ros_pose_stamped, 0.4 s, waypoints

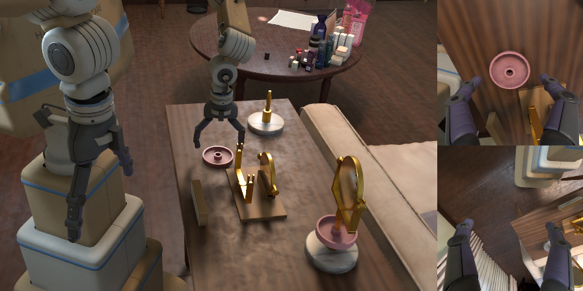R 305 -299 337, 0 0 -100, 0 100 0, 126, tips 0 -74 146, 0 74 147. L 298 268 53, 0 0 -100, 93 36 0, 105, tips 0 61 146, 0 -60 147. Base. Camera 610 -703 791, -25 77 -59, 94 34 5
right_pose: {position: {x: 0.3052, y: -0.2988, z: 0.3366}, orientation: {x: 0.000, y: -1.000, z: 0.000, w: 0.001}}
right_gripper: {position: 0.1261}
right_thumb: {thumb_x: 0.0000, thumb_y: -0.0744, thumb_z: 0.1461}
right_index: {index_x: 0.0000, index_y: 0.0737, index_z: 0.1467}
left_pose: {position: {x: 0.2978, y: 0.2680, z: 0.0535}, orientation: {x: -0.568, y: -0.823, z: -0.001, w: 0.000}}
left_gripper: {position: 0.1051}
left_thumb: {thumb_x: 0.0000, thumb_y: 0.0614, thumb_z: 0.1459}
left_index: {index_x: 0.0000, index_y: -0.0604, index_z: 0.1465}
base: {forward: 0.0000, left: 0.0000, turn_left: 0.000}

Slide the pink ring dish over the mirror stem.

right_pose: {position: {x: 0.3053, y: -0.2985, z: 0.3367}, orientation: {x: 0.000, y: -1.000, z: 0.001, w: 0.001}}
right_index: {index_x: 0.0000, index_y: 0.0736, index_z: 0.1468}
left_pose: {position: {x: 0.2975, y: 0.2678, z: 0.0211}, orientation: {x: -0.567, y: -0.823, z: 0.000, w: 0.001}}
left_gripper: {position: 0.1056}
left_thumb: {thumb_x: 0.0000, thumb_y: 0.0616, thumb_z: 0.1458}
left_index: {index_x: 0.0000, index_y: -0.0599, index_z: 0.1461}
base: {forward: 0.0001, left: 0.0000, turn_left: 0.000}
